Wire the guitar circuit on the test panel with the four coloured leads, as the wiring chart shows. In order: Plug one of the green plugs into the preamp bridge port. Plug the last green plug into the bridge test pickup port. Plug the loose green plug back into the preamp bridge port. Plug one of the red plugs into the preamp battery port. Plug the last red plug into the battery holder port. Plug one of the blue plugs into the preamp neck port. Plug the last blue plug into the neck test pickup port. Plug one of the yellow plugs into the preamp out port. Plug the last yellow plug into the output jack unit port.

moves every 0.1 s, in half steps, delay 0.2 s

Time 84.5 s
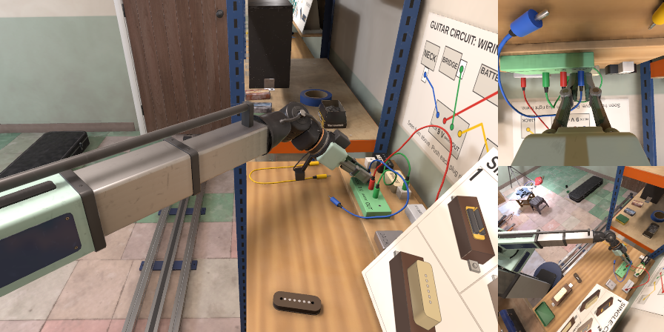C532 R568612417580560500500500600011e505577399

R501506499
R500502500
R500498500
hold
hold
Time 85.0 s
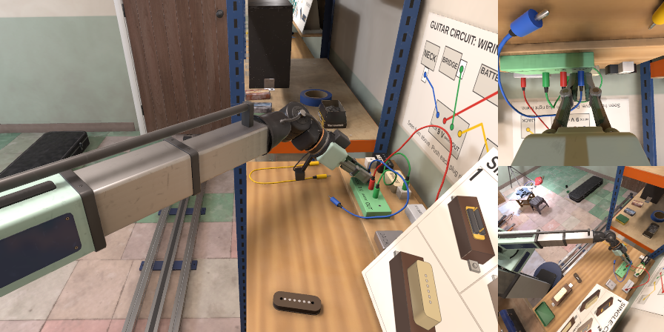C532 R568612417580561500500500600011e505577399

R500496500
R500494500
hold
hold
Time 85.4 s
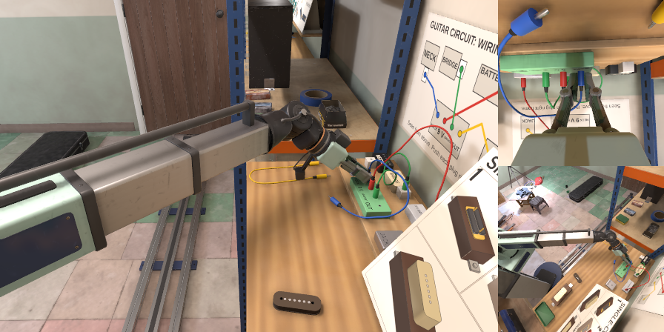C532 R568612417579561500500500600011e505576399

R499494499500500500514
R499494499499500499510
R493492499
R483490500501500499500
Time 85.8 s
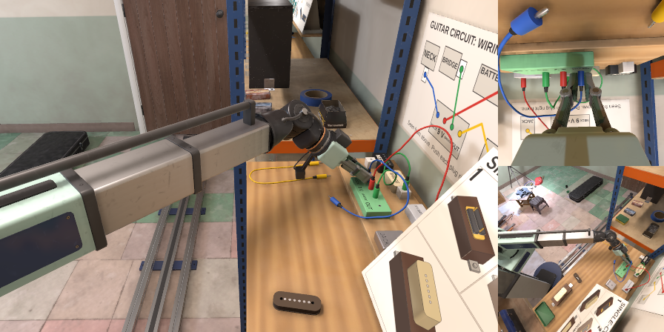C532 R568612417578562500500500600012e506576399

R470478501506500500500
R458462500511504500500
R445448498527510502500
R439438498545518506500
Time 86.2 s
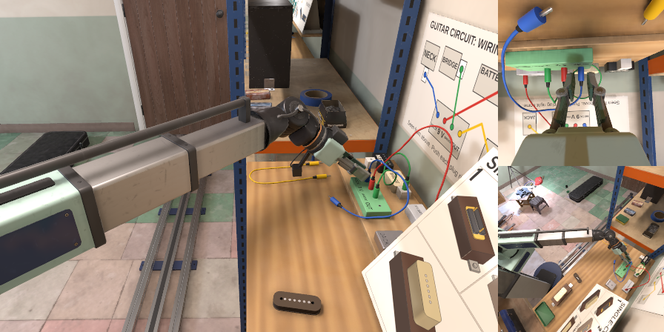C532 R565609417579562500501499600021e504574399

R445438495571528515500
R455444494592540522500
R472458488606550533500
R486472486613558543500
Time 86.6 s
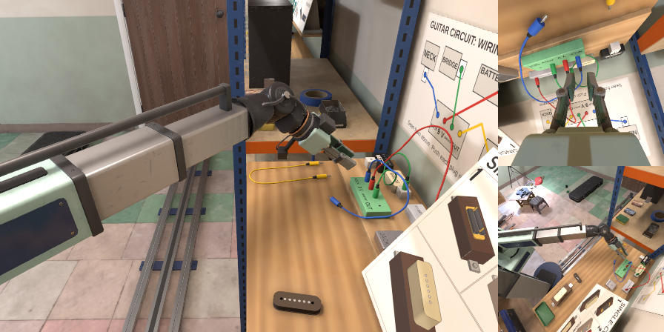C532 R556600416577564509512472595021e496566395

R494482483613564555500
R499486484610568563500
R500490483604572572500
R502490482598574577500
